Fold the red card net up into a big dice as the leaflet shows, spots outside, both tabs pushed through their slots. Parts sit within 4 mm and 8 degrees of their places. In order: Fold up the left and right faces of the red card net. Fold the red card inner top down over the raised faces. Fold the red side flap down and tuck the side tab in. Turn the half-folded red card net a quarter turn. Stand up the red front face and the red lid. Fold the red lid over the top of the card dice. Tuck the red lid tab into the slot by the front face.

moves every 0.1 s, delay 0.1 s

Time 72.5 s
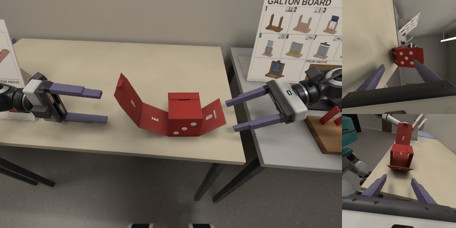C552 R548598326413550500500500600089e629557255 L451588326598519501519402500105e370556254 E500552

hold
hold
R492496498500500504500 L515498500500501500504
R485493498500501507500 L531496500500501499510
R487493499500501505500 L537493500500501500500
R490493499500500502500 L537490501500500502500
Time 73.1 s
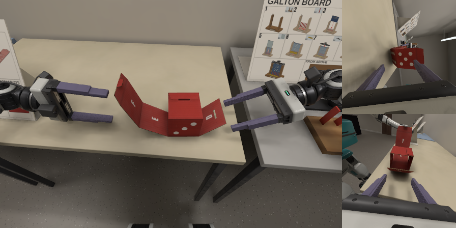C552 R545597326411546500500500600089e629558255 L458587326598518500518402500105e371557255 E500552

R492494500 L537491501501500506500
R494496500 L536493500500500511500
R495497499 L536494499500500515500
R496498500 L535495500500499517496
R497498500 L533496500500499519500
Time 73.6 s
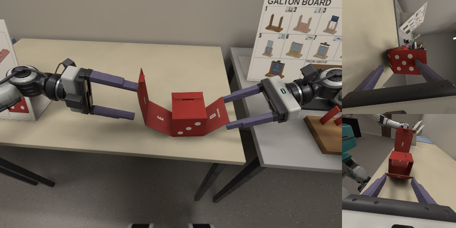C552 R540594325410544500500500600089e628558255 L478583325594534499534406500115e374555263 E500552

R497498500 L530497500500500519492
R497498500 L526499500500500519500e518474532
R496497500e500498502 L523500500500500519491
R494495500e500496503 L520500501500500519500
R492494500 L517501501500499519500
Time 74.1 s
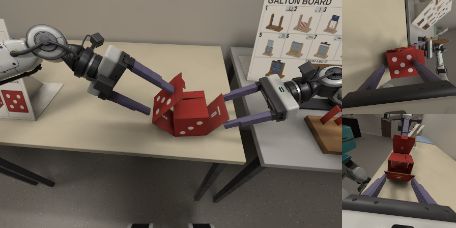C552 R538592325410544500500500600089e628557256 L494581325576565499565424499103e383542280 E500552

R490495500 L516502500500499519500
R489494500 L516501500500500518500
R488495500 L515500500500500517500
R486496500 L513499500500500515504
R484496500 L512497500500500510500
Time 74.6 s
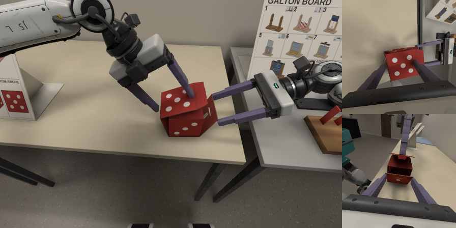C552 R533589325410544500500500600089e627557258 L503582326549587500587451500103e402528295 E500552

R483497500 L511497500500500506509
R483500500 L511499500500500504500
R484502500 L513502500501500504507
R490503500 L510505500500500507500
R496504500 L507507500500500510500
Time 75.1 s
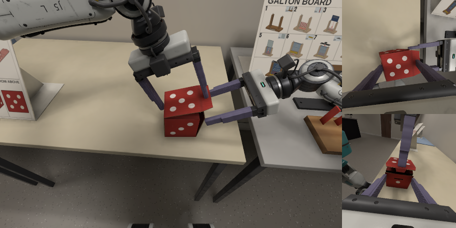C552 R524589325410544500500500600089e625559262 L510581326536593500593464500119e415522300 E500552

R499504500 L506508500500500513500
R499504500 L505509500500500514500
R499505499 L504508499500500510500
R499505499 L503507499501500507500
R498505500 L503506499500500505500
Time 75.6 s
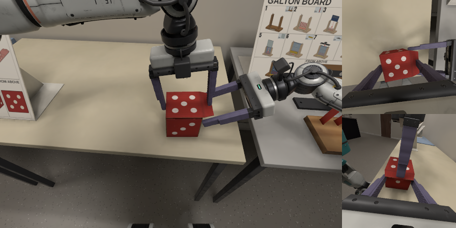C552 R523591326410544500500500600089e624560262 L512585326513599500599487500120e432517302 E500552

R498505500 L502506500500500504500
L499505500500500504500
L496505500500500504500
hold
R500501500 L498503499
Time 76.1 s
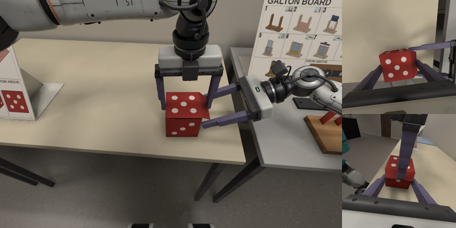C552 R523593326410544500500500600089e624560262 L511587326502600501600498500119e438516302 E500552

L499502499499501500490
L499502500499501500490
L499502500500500501490
hold
L501501499500500499490
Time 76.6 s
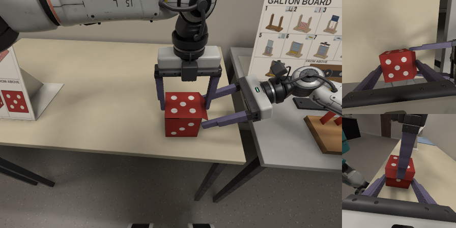C552 R523593325410544500500500600089e624561262 L510587326501600500600499500111e438516302 E500552

L501501499500500499490
L501501500
hold
L503500500500500498494
hold
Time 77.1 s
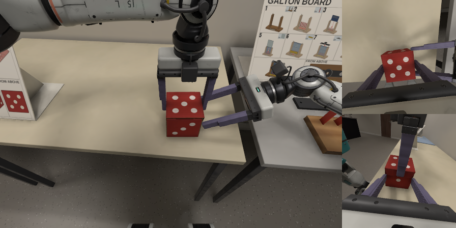C552 R524593326410544500500500600089e624560262 L510587326500600500600500500104e438516302 E500552

R498500500500500501504 L503501499499500499490
R501499500 L503501499499500500490
R503498499 L502502499500500501516
hold
R501500500
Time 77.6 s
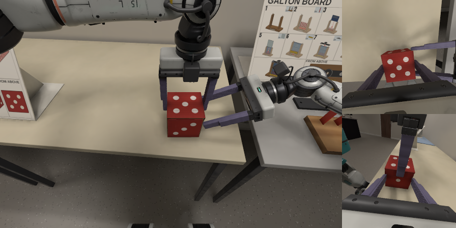C552 R524592325410543500500500600089e625560261 L511588325499600500600501500104e440516302 E500552

R501500501
hold
hold
hold
hold
R511495500500500498505 L498480500500500499505
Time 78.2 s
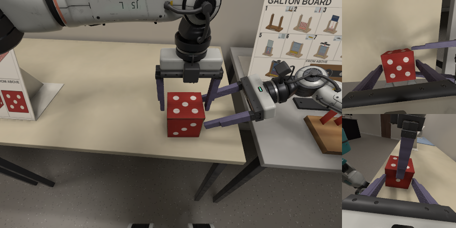C552 R525592325410543500500500600093e625560261 L511588325499600500600501500120e440516302 E500552

R521490499500500497510 L495462500500500496506
R525488498500500497500 L489463499500500491500
R525489499500500496516 L481475499500500486500
R525489500500500496500 L478482500500500483500
R524488500500499497505 L478485499499500483500
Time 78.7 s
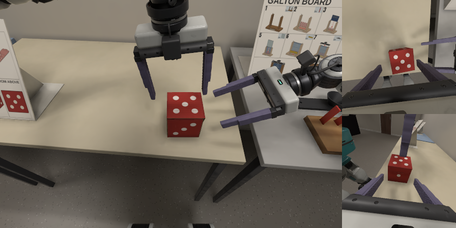C552 R536587325413549501501500600109e628555257 L504573325516599501599484500126e426512300 E500552

R524488499500499497500 L479487499499500484500
R523490499500500497500 L479488500500500484500
R514494500500500498500 L478488499500500484500
L478487499499501484500
L478487499499501484500
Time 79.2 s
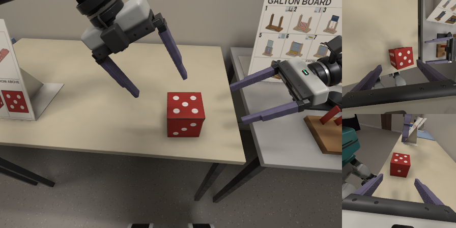C552 R547582325415553501500500600114e631551254 L492565325546589501589454500126e398520291 E500552

L479488500500500485500
L487493500500500491500
L496498500499500497500
hold
hold
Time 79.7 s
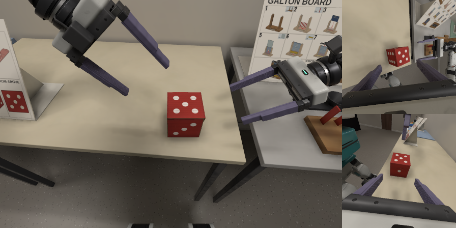C552 R547582325415553500500500600114e631551254 L485561325562579500579438500126e385528282 E500552

hold
hold
hold
hold
hold
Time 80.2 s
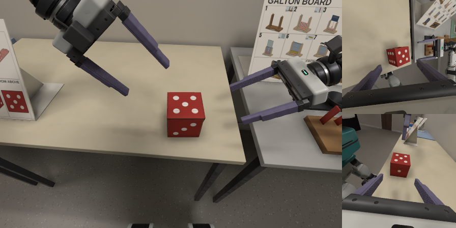C552 R547582325415553500500500600114e631551254 L485561325561579500579439500126e385528282 E500552

hold
hold
hold
hold
hold
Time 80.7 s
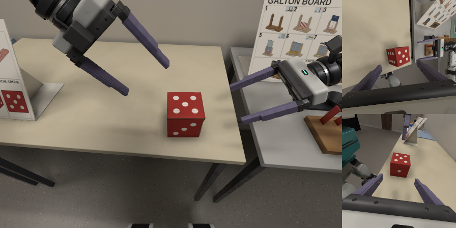C552 R547582325415553500500500600114e631551254 L485561325561579500579439500126e385528282 E500552

done
